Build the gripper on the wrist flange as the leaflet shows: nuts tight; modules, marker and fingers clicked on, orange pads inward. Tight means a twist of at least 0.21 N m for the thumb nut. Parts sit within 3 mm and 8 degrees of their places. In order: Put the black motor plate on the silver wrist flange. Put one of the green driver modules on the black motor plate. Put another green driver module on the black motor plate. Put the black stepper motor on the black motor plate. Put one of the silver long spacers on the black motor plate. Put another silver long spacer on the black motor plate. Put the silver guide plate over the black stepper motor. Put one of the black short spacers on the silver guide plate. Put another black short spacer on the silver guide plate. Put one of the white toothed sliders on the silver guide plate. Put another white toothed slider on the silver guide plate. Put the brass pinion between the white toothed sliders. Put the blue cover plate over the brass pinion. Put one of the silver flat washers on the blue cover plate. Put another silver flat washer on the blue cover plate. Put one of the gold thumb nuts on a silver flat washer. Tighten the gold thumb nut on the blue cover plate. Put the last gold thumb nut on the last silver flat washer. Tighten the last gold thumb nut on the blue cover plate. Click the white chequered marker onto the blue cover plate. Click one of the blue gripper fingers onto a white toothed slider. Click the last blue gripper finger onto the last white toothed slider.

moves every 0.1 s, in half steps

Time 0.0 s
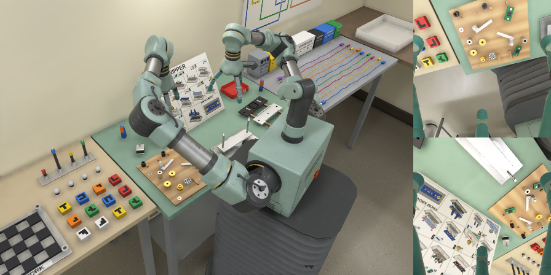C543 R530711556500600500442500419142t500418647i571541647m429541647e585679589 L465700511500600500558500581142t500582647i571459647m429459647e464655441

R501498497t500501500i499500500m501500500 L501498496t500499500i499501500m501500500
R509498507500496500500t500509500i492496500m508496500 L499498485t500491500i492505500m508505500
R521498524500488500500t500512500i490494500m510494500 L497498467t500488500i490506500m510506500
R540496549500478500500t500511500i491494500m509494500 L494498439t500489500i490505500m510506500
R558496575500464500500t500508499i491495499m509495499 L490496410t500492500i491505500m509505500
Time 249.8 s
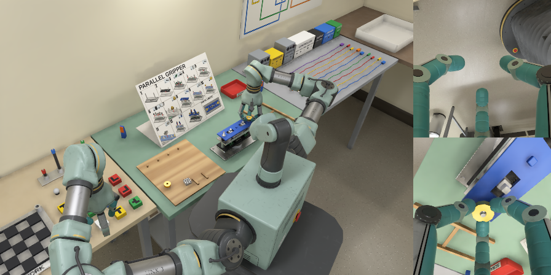C543 R555752561500600500421500562021t500482646i517509646m485510646e621701537 L432707393500600500556500583050t500533647i529484647m471483646e440668326

R501486497500468500500t500503499i496498498m504498498
R501482497500426500500t500499500i501500500m499500500
R501478496500386500500t500498500i502501500m499501500
R501482496501356502500t500497500i503501500m498502500
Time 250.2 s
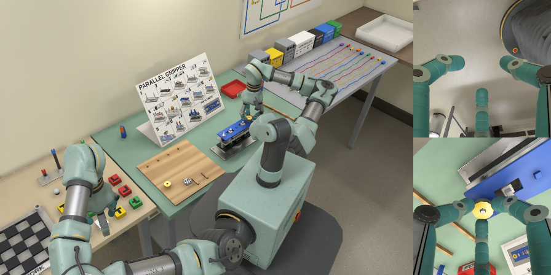C543 R555750561500600500404500529025t500480647i519511647m482510647e620701537 L432707393500600500556500583050t500533647i529484647m471483646e440668326

R501488496500340500500t500496500i503501500m498503500
R501496497500334500500t500496500m496503500
R502498499500330500500t500497500i502501500m497502500
R502498499500330500500t500498500i501501500
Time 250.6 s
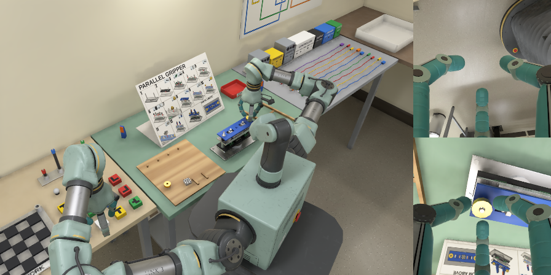C543 R555749561500600499415500448033t500476647i521512647m479513647e620701537 L432707393500600500556500583050t500533647i529484647m471483646e440668326

R501498497500330500500m499500500
R501496497500330500500
R501498497500330500500
R501498497500330500500
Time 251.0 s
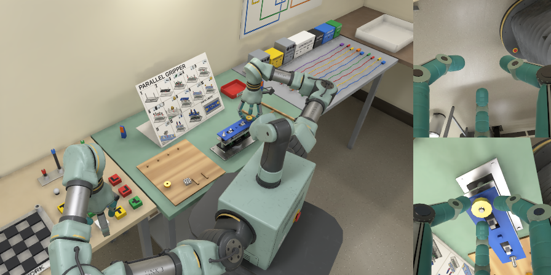C543 R555749561500600499485499401034t500475647i522512647m479513647e620701538 L432707393500600500556500583050t500533647i529484647m471483646e440669326

R501498497501330502500
R501498497501330502500
R501496497501330502500
R503498497500330500500
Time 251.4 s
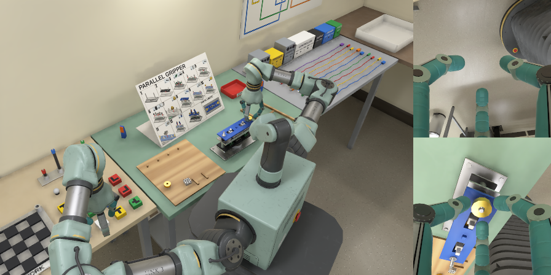C543 R555749561500600500566500425034t500475647i522512647m479513647e620700537 L432707393500600500556500583050t500533647i529484647m471483646e440668326

R501496497500330500500
R501498497500330500500
R501498497500330500500e499504503
R501498497500330500500
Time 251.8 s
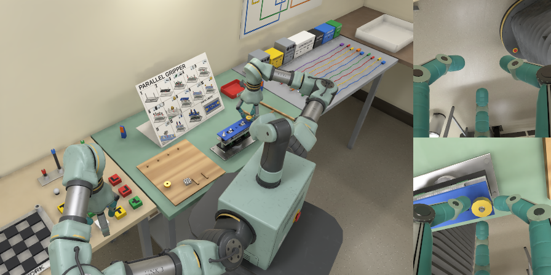C543 R555749560501600500600499502034t500475647i522512647m479513647e620700537 L432707393500600500556500583050t500533647i529484647m471483646e440669326

R501496497501330502500
R501496497501330502500
R501498497500330500500e501504502
R503498497500330500500
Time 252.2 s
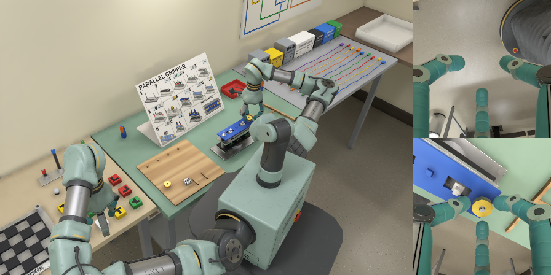C543 R555749561500600500563500578034t500475647i522512647m479513647e621699537 L432707393500600500556500583050t500533647i529484647m471483646e440669326

R503498497500330500500
R502504499500330500500
R502508499500338500500
R501508497500378500500
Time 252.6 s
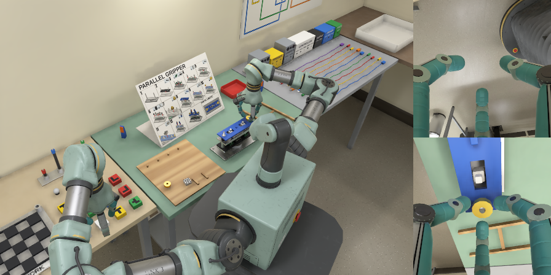C543 R555750561500600500483500599034t500475647i522512647m479513647e621699537 L432707393500600500556500583050t500533647i529484647m471483646e440669326

R501504497500426500500
hold
hold
hold
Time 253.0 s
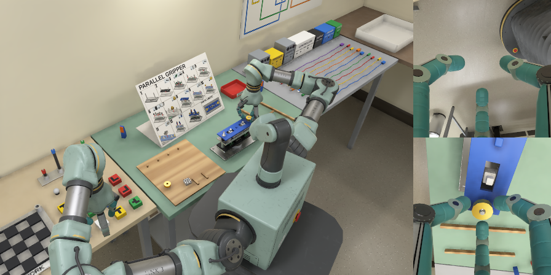C543 R555750561500600500461500592034t500475647i522512647m479513647e621698537 L432707393500600500556500583050t500533647i529484647m471483646e440669326

hold
R503500497t500504500i496498500m504497500
R503504497500504500500t500505500i495498500m505497500
R503506497500508500500t500505500i495498500
R501506497500514500500t500505500i495497500m505497500
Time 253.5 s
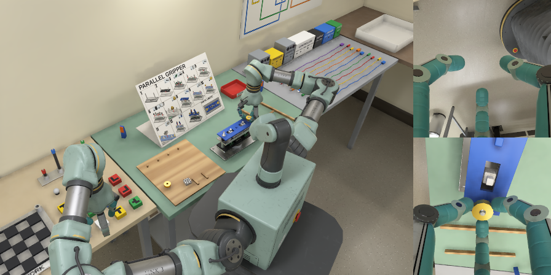C543 R555751561500600500462500593026t500480647i518511647m482510647e621698537 L432707393500600500556500583050t500533647i529484647m471483646e440669326

R501504497500522500500t500505500i500499500m501499500
R501502497500534500500t500503499i496497498m504497498
R501502497500570500500t500509495i488493493m513492493
R501502497500610500500t500514492i479489488m520488488
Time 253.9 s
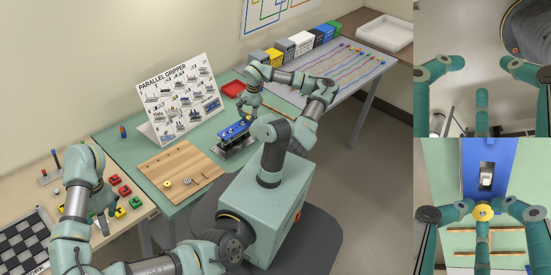C543 R555751561500600500477500597023t500482647i517510647m483510647e621698537 L432707392500600500556500583050t500533647i529484647m471483646e440669326

R501500497500642500500t500516491i477488487m522487486
R501498497500660500500
R501498497502666499500m521488487
R502498499502668499500
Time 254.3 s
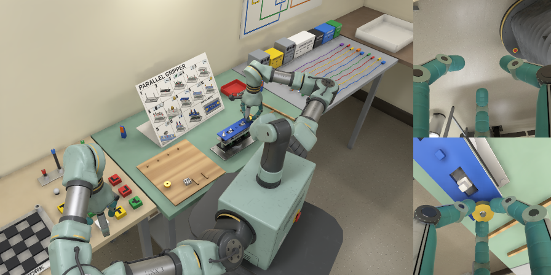C543 R555752560500600500550500587020t500483646i517509646m484509646e621699537 L432707392500600500556500583050t500533647i529484647m471483646e440669326

R502498499502668499500
R502498499500668500500
R502498499500670500500
R502498499500670500500
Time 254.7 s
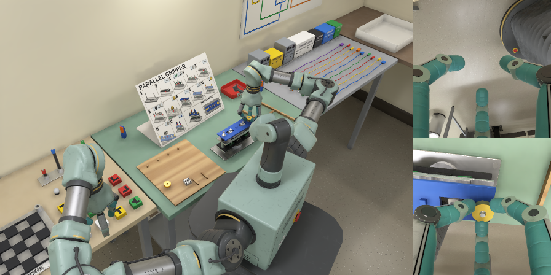C543 R555752560500600500598500519020t500482646i517509646m484509646e621700537 L432707392500600500556500583050t500533647i529484647m471483646e440669326

R504498499500670500500
R504498499502670499500
R504498499502670499500
R504498499500670500500
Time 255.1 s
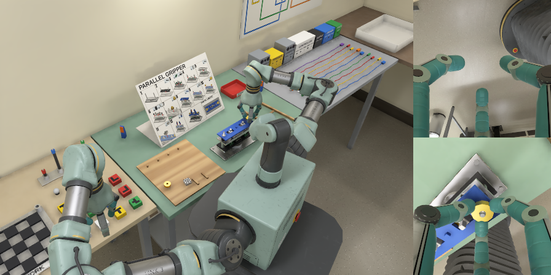C543 R554752560500600500578500437020t500482646i516509646m484508646e621700537 L432707392500600500556500583050t500533647i529484647m471483646e440669326

R504498499500668500500
R504498499500668500500
R504498499500668500500i478490488m522490488
R503496497500670500500
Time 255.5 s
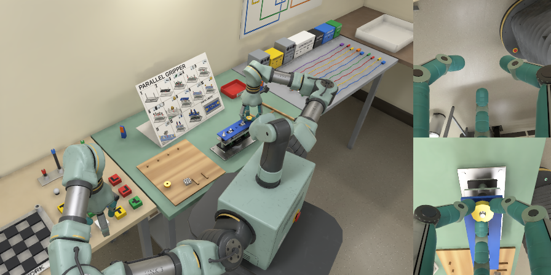C543 R554752561500600500503500400020t500482646i516509646m484508646e621700537 L432707392500600500556500583050t500533647i529484647m471483646e440669326

R505496496500670500500
R505498496500670500500
R505498496500670500500
R502496495500670500500
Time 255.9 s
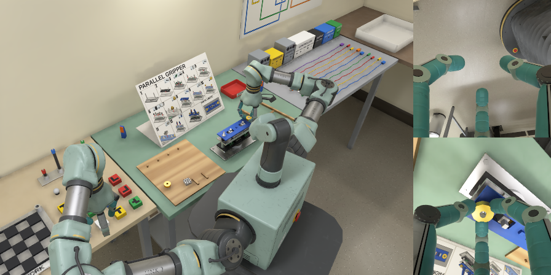C543 R555752561500600500426500433021t500483645i516510646m484509646e621700537 L432707393500600500556500583050t500533647i529484647m471483646e440669326

R502496495500670500500
R502496495498668501500
R502496495498668501500
R502496495500660500500
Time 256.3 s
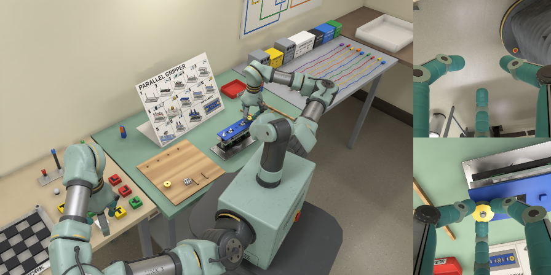C543 R555752561500600500401500513021t500483645i516510646m484509646e621700537 L432707393500600500556500583050t500533647i529484647m471483646e440669326

R501496496500622500500
Rt500515493i478488487m523490487
R501496496500534500500
hold
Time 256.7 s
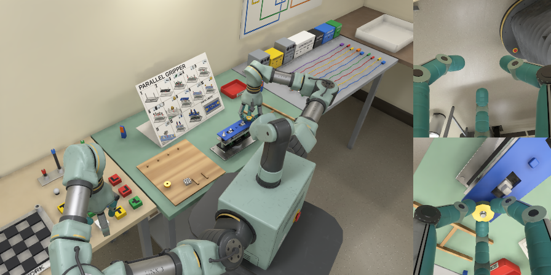C543 R555752561500600500421500561020t500483646i517510646m484509646e621700537 L432707393500600500556500583050t500533647i529484647m471483646e440669326

hold
hold
hold
R501492497500486500500t500511495i483491491m517492491
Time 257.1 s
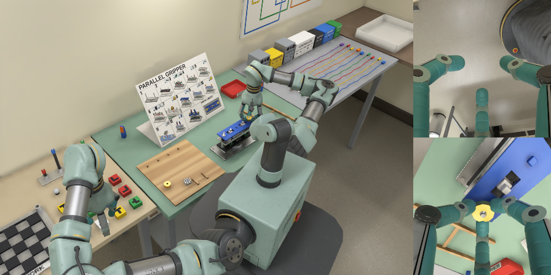C543 R555752561500600500422500562020t500483646i517510646m484510646e621700537 L432707393500600500556500583050t500533647i529484647m471483646e440669326

R501488497500468500500t500504499i494497498m506497498
R501482496500426500500t500499500i501500500m499500500
R501480496500386500500t500498500i502501500m499501500
R501482496501356502500t500497499i503501499m498502499
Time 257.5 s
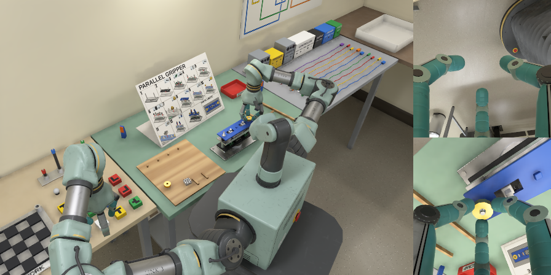C543 R555750561500600500404500529025t500481646i518511647m482510647e621700537 L432707393500600500556500583050t500533647i529484647m471483646e440669326

R501488497500340500500t500496499i503501499m498502499
R501494497500334500500t500497500m496502500
R502496499500330500500t500497500i502501500
R502498499500330500500t500498501
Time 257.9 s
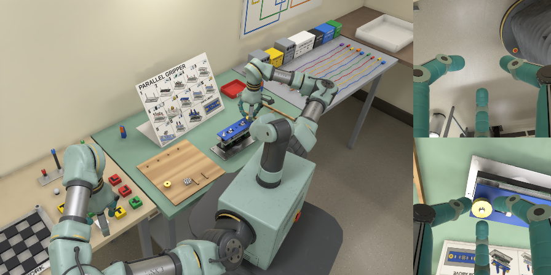C543 R555749560500600499414500448032t500477646i521512646m479512647e620700537 L432707393500600500556500583050t500533647i529484647m471483646e440669326

R502498499500330500500t500498501
R501498497501330502500
R501498497501330502500
R501498497501330502500
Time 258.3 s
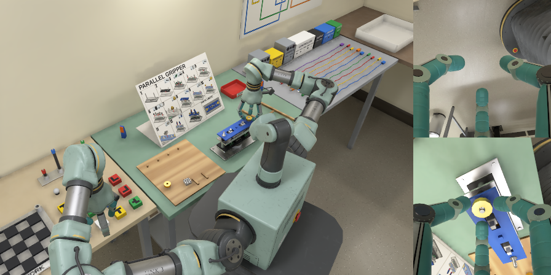C543 R555749561500600499474499404033t500475647i521512646m479512647e620700537 L432707393500600500556500583050t500533647i529484647m471483646e440669326

R503498497500330500500
R503498497500330500500
R503496497500330500500e499504503
R501498497500330500500
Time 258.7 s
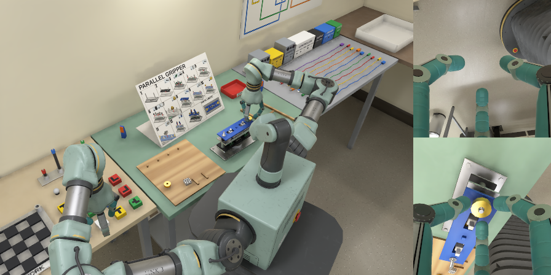C543 R555749561501600499565499424033t500475647i521512646m479512647e620699537 L432707393500600500556500583050t500533647i529484647m471483646e440669326

R501496497501330502500
R501498497501330502500
R501498497501330502500
R501496497501330502500
